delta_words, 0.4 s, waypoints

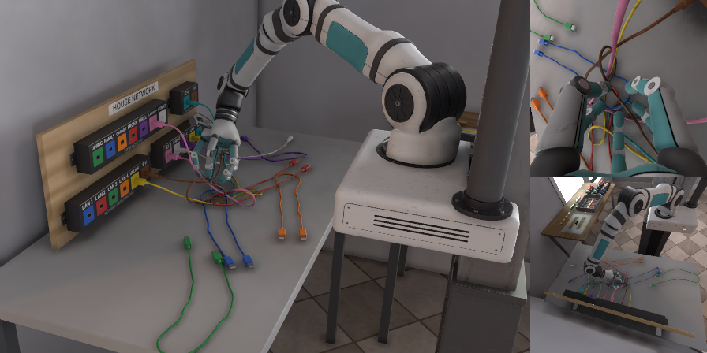R -121 653 1433, -18 78 -60, 22 62 75, 44, tips 0 -30 147, 28 -9 147, 18 25 147, -17 24 146, -28 -9 147. Base. Camera 707, 1 41 91, 100 -3 0

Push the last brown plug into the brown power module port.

R left 4 down 8 away 1 tipaway 1 ccw 1 close 1t500501499i500501500m500499500r500500500l500500500 B500500500
